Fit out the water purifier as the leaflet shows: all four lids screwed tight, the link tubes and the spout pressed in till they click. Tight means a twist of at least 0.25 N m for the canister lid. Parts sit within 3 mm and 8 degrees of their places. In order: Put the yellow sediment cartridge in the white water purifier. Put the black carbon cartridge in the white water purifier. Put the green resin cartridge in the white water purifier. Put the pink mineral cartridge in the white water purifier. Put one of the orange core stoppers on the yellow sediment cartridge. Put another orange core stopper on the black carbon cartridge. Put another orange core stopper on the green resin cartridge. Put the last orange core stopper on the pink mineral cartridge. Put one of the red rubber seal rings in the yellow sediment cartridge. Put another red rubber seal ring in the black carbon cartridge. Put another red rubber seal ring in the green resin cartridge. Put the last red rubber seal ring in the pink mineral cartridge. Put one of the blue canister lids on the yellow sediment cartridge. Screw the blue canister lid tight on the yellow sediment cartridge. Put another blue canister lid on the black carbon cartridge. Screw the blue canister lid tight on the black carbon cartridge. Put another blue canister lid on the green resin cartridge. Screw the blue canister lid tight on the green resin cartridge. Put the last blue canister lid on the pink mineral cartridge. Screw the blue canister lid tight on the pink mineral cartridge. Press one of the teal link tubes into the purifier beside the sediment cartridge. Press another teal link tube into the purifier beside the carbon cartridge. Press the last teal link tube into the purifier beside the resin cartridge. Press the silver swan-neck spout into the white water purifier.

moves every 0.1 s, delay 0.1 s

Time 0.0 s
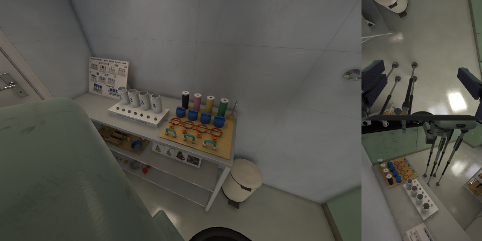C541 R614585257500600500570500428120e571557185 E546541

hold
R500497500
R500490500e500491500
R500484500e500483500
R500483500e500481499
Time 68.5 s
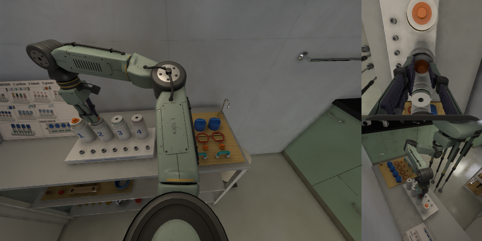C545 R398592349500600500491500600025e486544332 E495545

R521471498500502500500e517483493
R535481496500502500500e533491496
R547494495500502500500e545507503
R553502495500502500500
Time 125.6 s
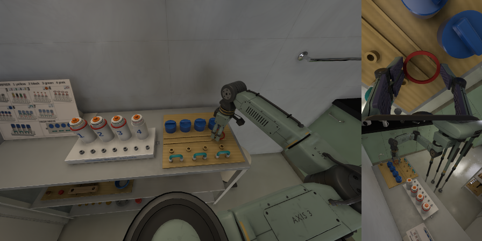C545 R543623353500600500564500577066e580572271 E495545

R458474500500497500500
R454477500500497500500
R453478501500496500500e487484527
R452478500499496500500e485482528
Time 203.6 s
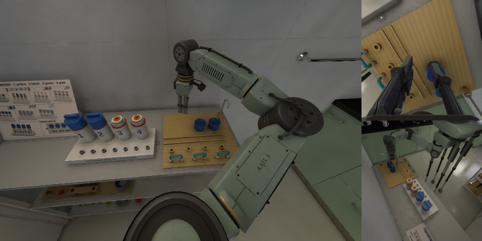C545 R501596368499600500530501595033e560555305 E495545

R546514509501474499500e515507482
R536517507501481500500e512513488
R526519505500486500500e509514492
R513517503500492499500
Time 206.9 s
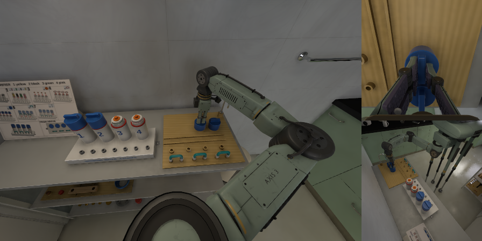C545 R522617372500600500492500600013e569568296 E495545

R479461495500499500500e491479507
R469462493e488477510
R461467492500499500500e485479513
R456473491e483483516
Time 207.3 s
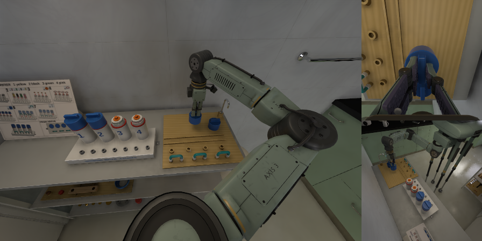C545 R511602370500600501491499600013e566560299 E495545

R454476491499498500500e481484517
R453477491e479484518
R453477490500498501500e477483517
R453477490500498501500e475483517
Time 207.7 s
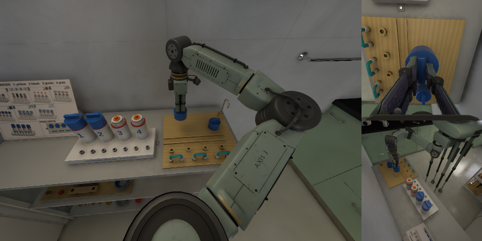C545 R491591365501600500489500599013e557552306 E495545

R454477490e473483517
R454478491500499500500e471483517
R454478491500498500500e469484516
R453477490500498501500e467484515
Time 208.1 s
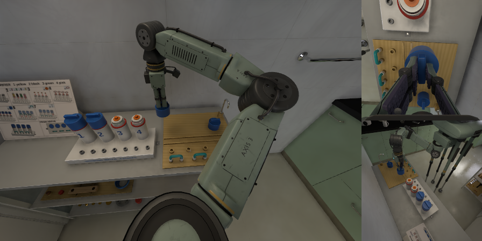C545 R470581361501600500486500599013e545544313 E495545

R453477490500498501500e465484513
R454478490500498500500e464484511
R454478491e462485510
R452477491500498501500
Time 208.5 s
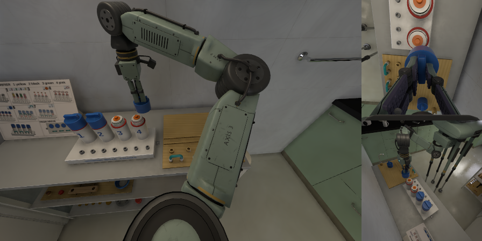C545 R452572357501600500484500599013e529537319 E495545

R453478490e458498514
R456482490501499500500e459500512
R458487491501499500500e461496507
R466495493e470496503
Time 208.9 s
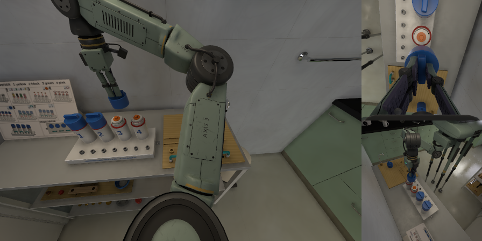C545 R431563353500600500482500598013e511534325 E495545

R477504495e482500502
R489509498e494503503
R497510500e502505503
R500508501e503504502
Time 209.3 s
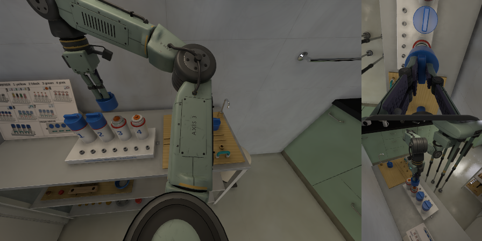C545 R420564351500600500481500598013e501534326 E495545

Re502502500
R501501500
hold
hold
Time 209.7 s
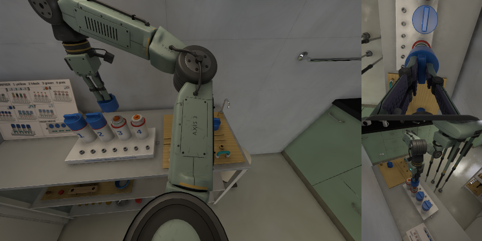C545 R420565351500600500481500598013e502535326 E495545

hold
R500507500
R500515499
R500522499
R500527499e507510505
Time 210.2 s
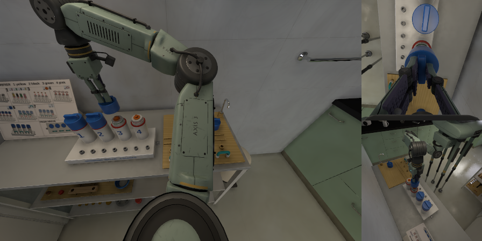C545 R421569351500600500481500598013e503536327 E495545

R500528500e507511505
R500527500e506511505
R500521500e505509503
R500514500e503506502
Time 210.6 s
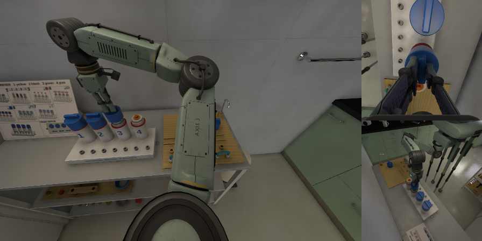C545 R420581350500600500481500598013e506541330 E495545

R500509500500499500500e502503501
R501507500e502503501
hold
hold
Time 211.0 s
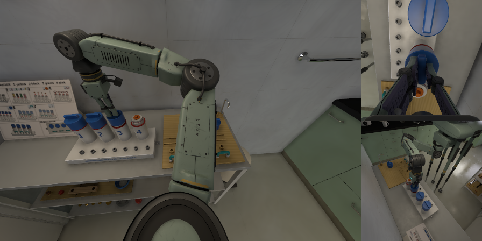C545 R421586351500600501480499598014e507543330 E495545

R500502500499523501500
R500502500499545501500e501500500
R500502500500552501500
R500502500500554501500e501500500
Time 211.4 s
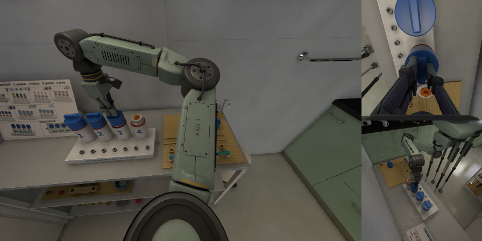C545 R421586351501600500513499599013e507542330 E495545

R500502500500553501500e501503501
R500502500500554501500
R500502499500554501500e502502501
R500502499500554501500
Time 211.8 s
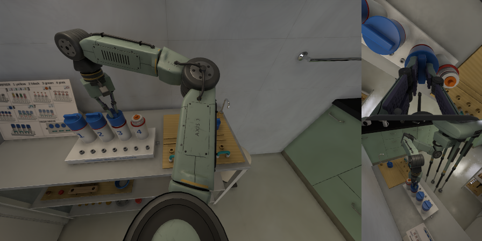C545 R421586351501600500580500559013e506541330 E495545

R500502499500554501500e501504502
R500502499500554500500
R500502499500554500500e501502501
R500502499501553500500
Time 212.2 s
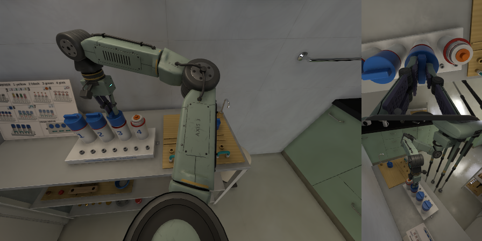C545 R421586351500600499598500482013e507542330 E495545

R499502499501553500500e501501500
R499502499500553500500e500502501
R499502499500553500500
R499502499500550500500
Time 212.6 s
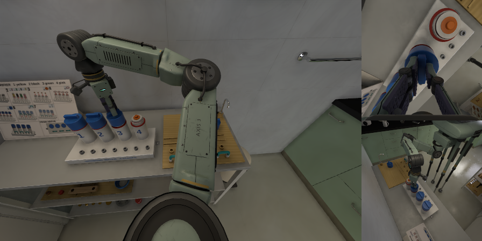C545 R421586351500600500556500417013e507543330 E495545

R499502499500531500500
hold
hold
hold
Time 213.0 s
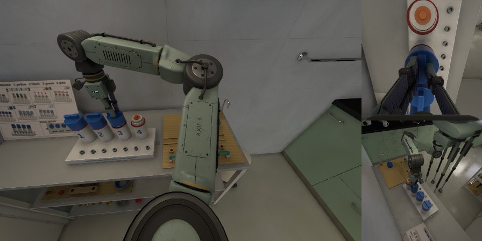C545 R421586351500600500511500401013e508540329 E495545

R499502499500500500540
R499502500500500500540
R499502500500500500540
R499500500500500500540
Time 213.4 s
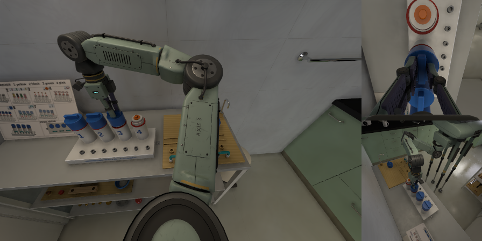C545 R421587351500600500511500401021e508540329 E495545

R500500500500500500540
R500500500500500500539
hold
hold
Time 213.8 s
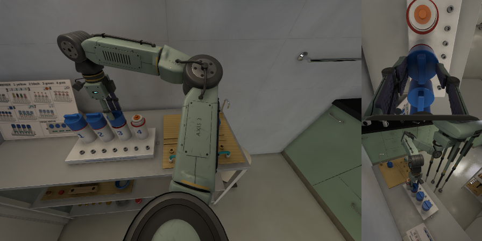C545 R421587351500600500511500401057e508540329 E495545

R500500500
hold
R500501500500488500500
R500501500500467500500e499508504
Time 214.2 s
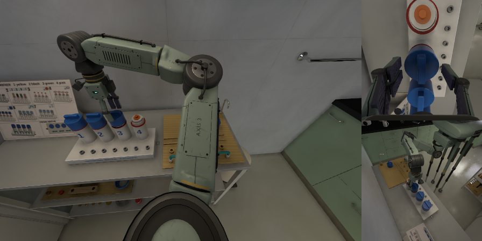C545 R421587351500600500511500401073e508540329 E495545

R500501500500452500500
R500501500500448500500
R500502500500447500500e497515507
R500502500500447500500
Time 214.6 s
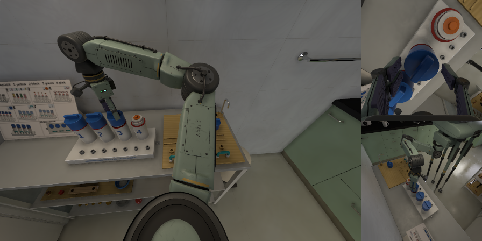C545 R421587351500600500574500433073e507546331 E495545

R500501500500447500500
R500501500501448500500e496512505
R499501500501448499500e498503501
R499501500500448499500e499497499
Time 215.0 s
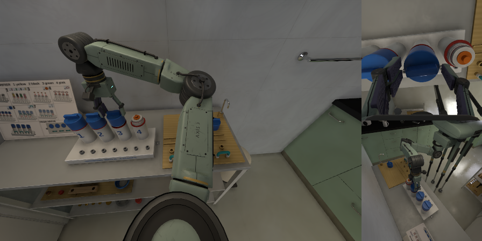C545 R421587351500600500600500507073e506552334 E495545

R500501500500448500500
R500501500500448500500e502499499
R500502500500448500500e502495498
R500501500500448500500
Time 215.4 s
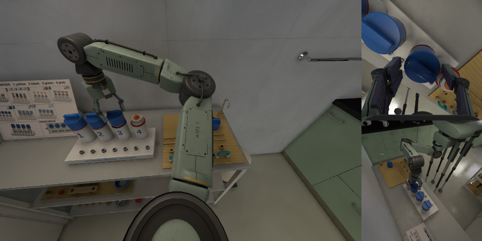C545 R421588351500600500564500577073e506552334 E495545

R500501500500447500500e500502501
R500502500500447500500e501497499
R500501500500448500500e499503501
R500501500500448500500e500498499
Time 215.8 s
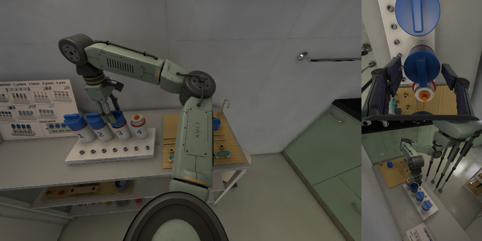C545 R421589351500600500488500599073e506552334 E495545

R500501500500448500500e500497499
R500500500500447500500e499505502
R499501500500447500500e500500500
R499502500500448500500e500500500
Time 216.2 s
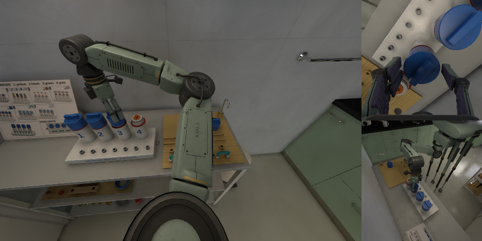C545 R421589351500600500421500561073e506553334 E495545

R500501499500448500500e501501500
R500501500500447500500e501497499
R500501500500448500500e500500500
R500501500500447500500e500503501
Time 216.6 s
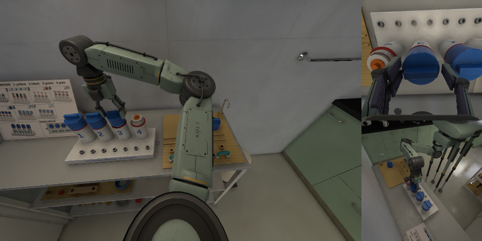C545 R421589351500600500401500485073e506552334 E495545

R500501500500459500460e502495498
R500500500500480500460
R501499500500496500460
R500499500500500500460
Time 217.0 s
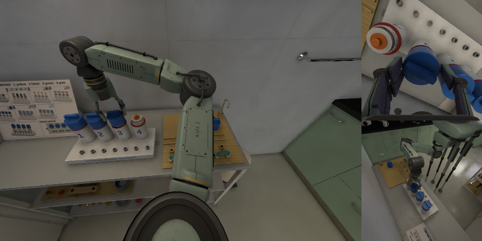C545 R421590351500600500419500442069e506551334 E495545

R499500500500500500490
R499500500500500500490
R499500500500501500490
hold
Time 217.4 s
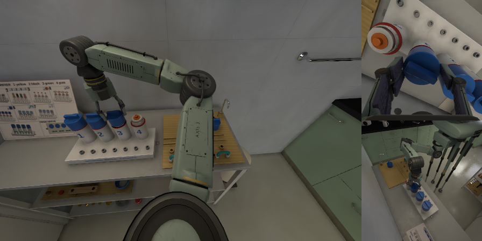C545 R421590351500600500419500441066e506551334 E495545

hold
hold
R499500500500522500500e502494497
R499500500500545500500
R499500500500553500500e503486494
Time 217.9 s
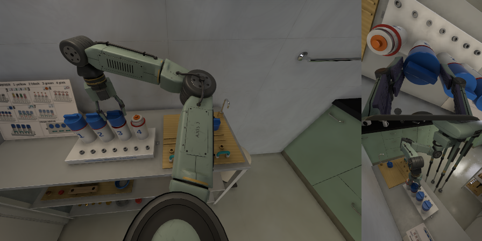C545 R421589351500600500412500453066e507550333 E495545

R499500500500552500500
R499500500500553500500e502484493
R499500500501554500500e501494497
R499500499501553500500
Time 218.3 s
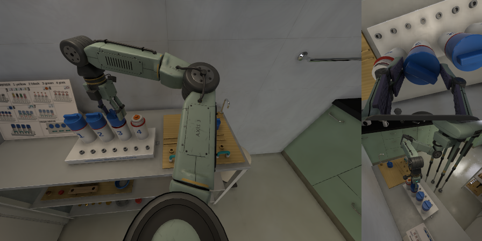C545 R421590351500600500405500531066e507544331 E495545

R499500500500552501500e500500500
R499500500500553501500e501501501
R499500500500553501500
R499500499500552500500e500501500
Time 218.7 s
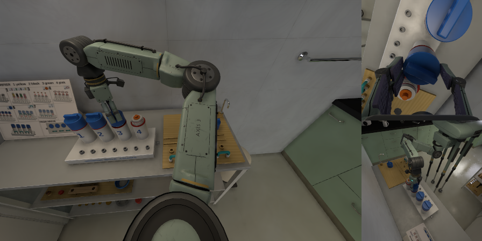C545 R421590351500600500458500591066e507544331 E495545

R499500499500552500500
R499500499501553500500e500502501
R499500499501553500500
R499500499501553500500e500500500
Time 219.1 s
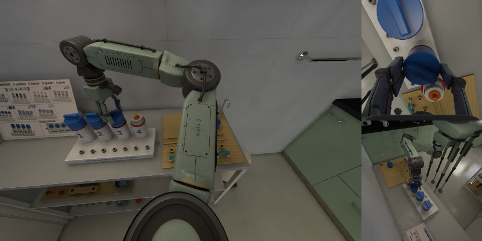C545 R421590351500600500536500593065e507544331 E495545

R499500499501553500500
R499500499500553500500e500498499
R499500499500553500500e500502501
R499500499500553500500
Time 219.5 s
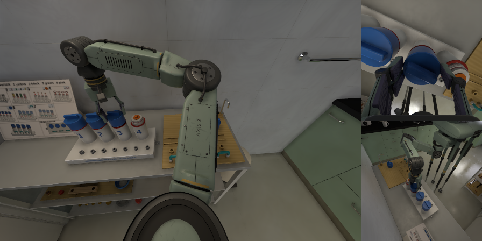C545 R421590351500600500592500539065e508543330 E495545

R499500499500552500500e498502501
R499500499500553500500
R499500499500552500500e499499500
R499500499500553500500e499501501
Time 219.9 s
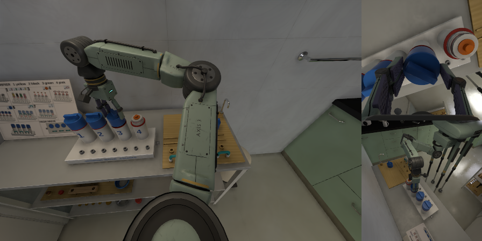C545 R421590351500600500591500460065e508543330 E495545

R499500499500552500500
R499500499500552500500
R499500500500548500500e499484493
R499500500500530500500
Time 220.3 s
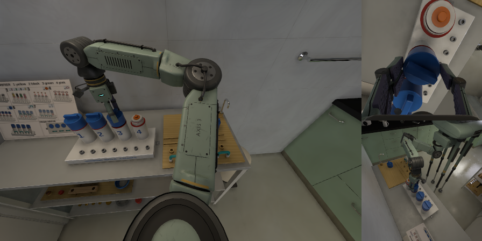C545 R421590351500600500533500406065e508542329 E495545

hold
hold
hold
R499500500500500500514
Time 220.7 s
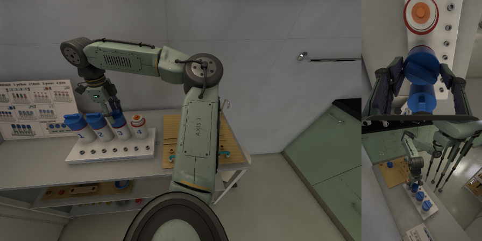C545 R421590351500600500507500400065e508539328 E495545

R499500500500500500507
hold
hold
R500500500500488500500
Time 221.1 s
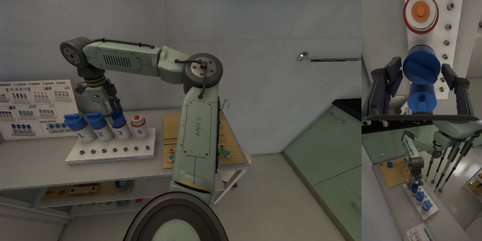C545 R421590351500600500507500400073e508539328 E495545

R500500500500466500500
R500500500500451500500e500515507
R500500500500448500500
R500500500500447500500e498516507
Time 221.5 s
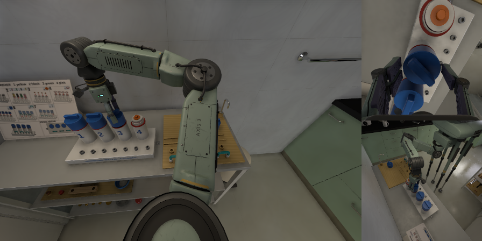C545 R421590351500600500549500413073e508543330 E495545

R500501500500447500500
R500500500500447499500e497513505
R500500500500447499500
R500500500500447500500e497512505
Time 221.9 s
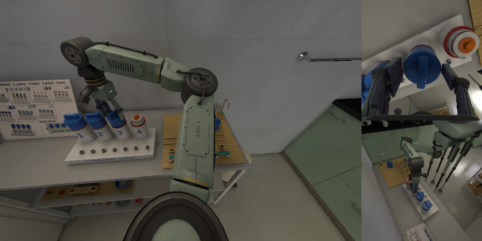C545 R421590351500600500594500466073e507550333 E495545

R500501500500447500500e499505502
R500500500500448500500e500497499
R500500500500448500500
R500500500500447500500e499502501
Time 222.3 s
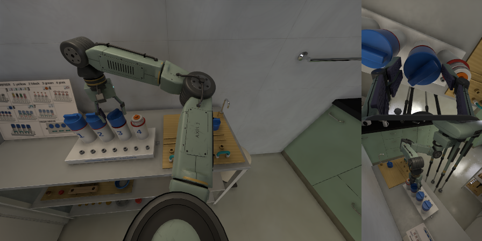C545 R421590351500600500585500553073e506552334 E495545

R500501500500447500500e501494498
R500499500500447500500
R500500499500447500500e500499500
R500501500500448500500e501497499
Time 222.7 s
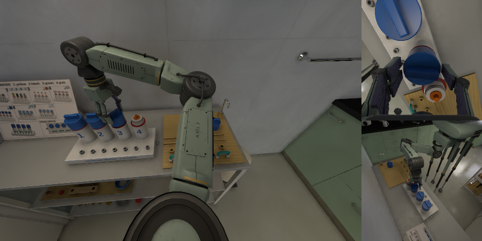C545 R421590351500600500529500596073e506553334 E495545

R501499500501448500500e500503501
R500500500500447500500e500500500
R500501500500447500500e500497499
R500500500500447500500e499503501
